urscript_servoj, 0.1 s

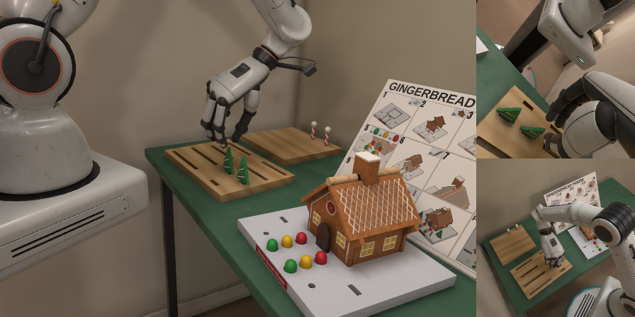R joints 12 32 99 -16 103 144, 494 -33 896, 9 23 -97, -94 34 -1, 19, tips 21 46 176, 34 87 178, 9 86 178, -14 57 94, -30 56 84. Torso joints 523. Base. Camera -176 -561 1181, 75 55 -37, 60 -80 3
servoj([0.2131, 0.5531, 1.7298, -0.2846, 1.7991, 2.5176])
rq_move(219)
set_thumb([0.021, 0.046, 0.176])
set_index([0.034, 0.087, 0.178])
set_middle([0.009, 0.086, 0.178])
set_ring([-0.014, 0.057, 0.094])
set_little([-0.030, 0.056, 0.084])
set_torso([0.523])
set_base([0.000, 0.000, 0.0000])

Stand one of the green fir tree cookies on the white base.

servoj([0.2136, 0.5770, 1.7340, -0.2674, 1.7624, 2.5253])
